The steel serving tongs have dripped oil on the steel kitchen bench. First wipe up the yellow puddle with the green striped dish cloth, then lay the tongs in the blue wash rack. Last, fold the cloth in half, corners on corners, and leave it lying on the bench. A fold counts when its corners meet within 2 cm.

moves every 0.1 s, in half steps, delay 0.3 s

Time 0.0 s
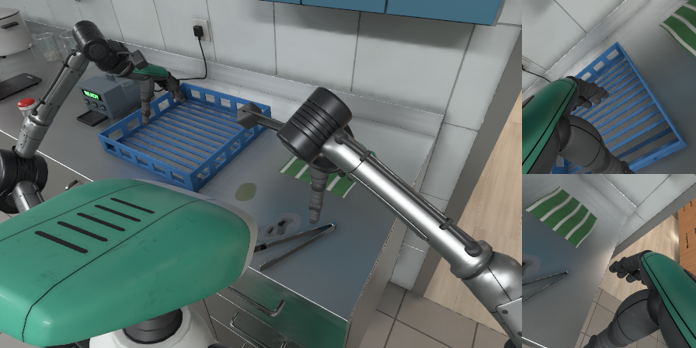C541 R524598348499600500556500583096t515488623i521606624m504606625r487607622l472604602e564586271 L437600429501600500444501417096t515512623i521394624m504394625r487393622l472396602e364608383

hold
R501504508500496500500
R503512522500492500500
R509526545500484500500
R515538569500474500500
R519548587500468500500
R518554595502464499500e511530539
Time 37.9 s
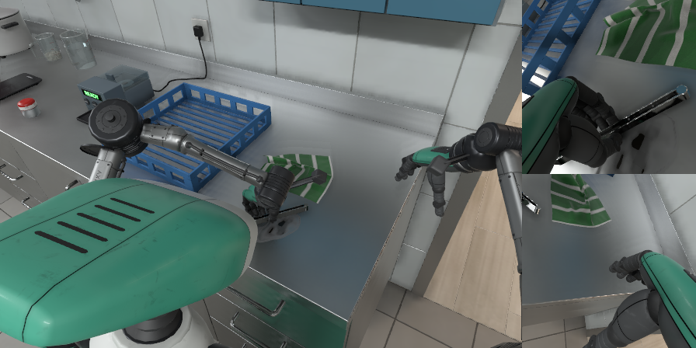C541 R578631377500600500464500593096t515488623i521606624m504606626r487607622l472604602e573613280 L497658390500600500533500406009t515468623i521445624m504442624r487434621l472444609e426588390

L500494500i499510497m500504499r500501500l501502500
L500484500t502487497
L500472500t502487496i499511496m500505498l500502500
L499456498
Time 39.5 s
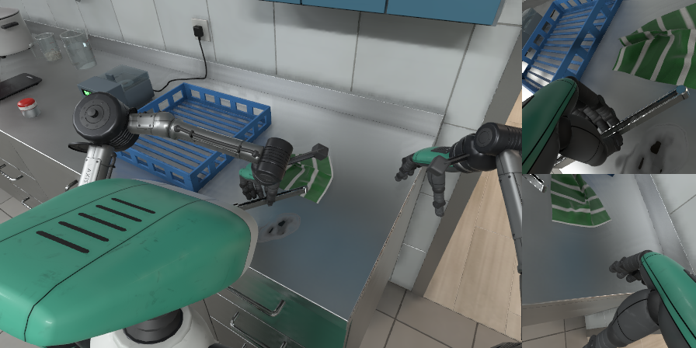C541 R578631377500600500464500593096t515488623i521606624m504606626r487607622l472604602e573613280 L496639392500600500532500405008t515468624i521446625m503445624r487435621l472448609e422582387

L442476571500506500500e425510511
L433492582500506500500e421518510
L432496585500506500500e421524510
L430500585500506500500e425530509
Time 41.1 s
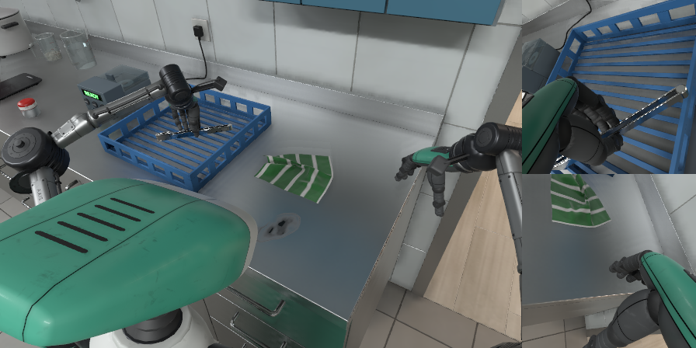C541 R578631377500600500464500593096t515488623i521606624m504606626r487607622l472604602e573613280 L442632458500600500516500401007t515468624i521446625m504446624r487437621l473449610e375603389

L482576523
L494576508e489522499
L498566501e488514496
L500548500i499510497m501506496
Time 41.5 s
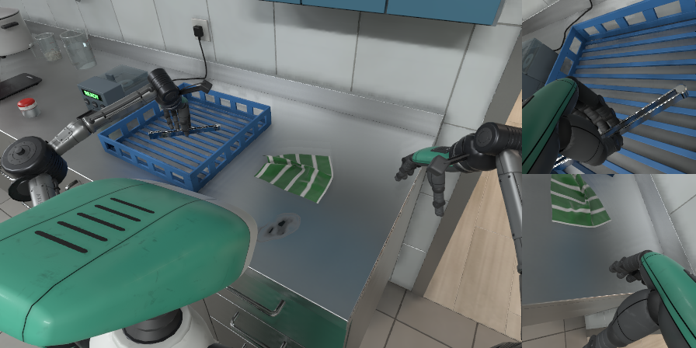C541 R578631377500600500464500593096t515488623i521606624m504606626r487607622l472604602e573613280 L436646466500600499514499401007t515468624i521446625m504446624r487437621l473449610e372609389

L499534498
L499522498
L500512500
L500506500
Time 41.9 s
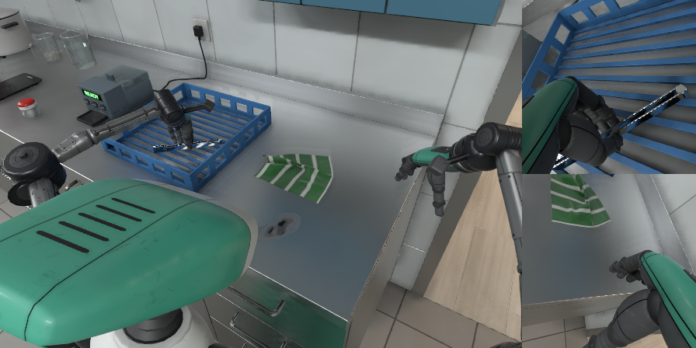C541 R578631377500600500464500593096t515488623i521606624m504606626r487607622l472604602e573613280 L435655466500600500514500401007t515468624i520446626m504446624r487437621l473449609e371611389

hold
hold
Lt500493498i500505498m500503499
Lt500499500i500500501m500500501
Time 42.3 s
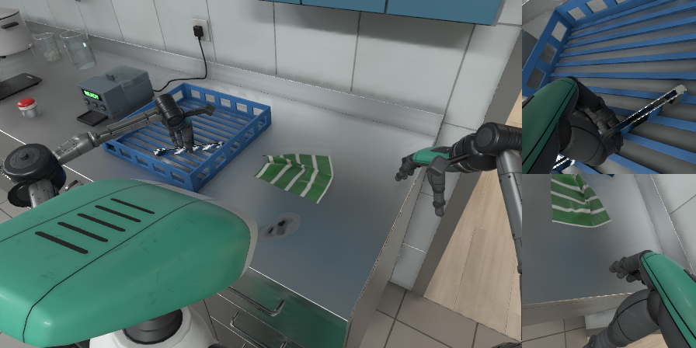C541 R578631377500600500464500593096t515488623i521606624m504606626r487607622l472604602e573613280 L435656466500600500514500401007t515469624i520447626m505446623r487437621l473449609e370612389

Lt500501500i500499500m500499500r500499500l500499500
Lt500501500i500498500m500498500r500498500l500498500
Lt500502500i500495500m500498499r500497500
Lt500502500i500496500m500497500r500496500l500498500
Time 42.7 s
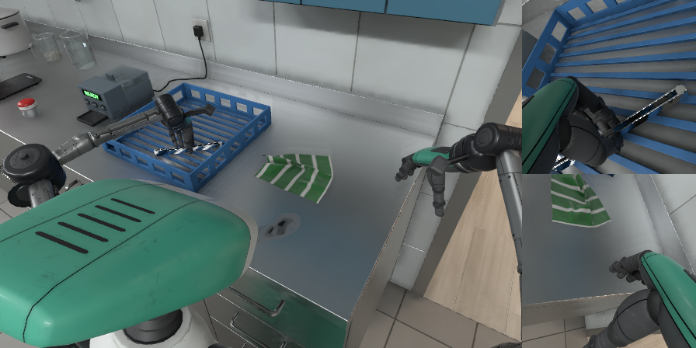C541 R578631377500600500464500593096t515488623i521606624m504606626r487607622l472604602e573613280 L435656466500600500514500401010t515470624i520446627m504445624r487437621l473449609e370612389

Lt500507500i500485499m500490501r500491500l500487500
Lt500513499i500477497m500485502r500488501l499474500
Lt500517498i500471493m500484501r500487501l500477500
L500500500t500514499i501481497m500486501
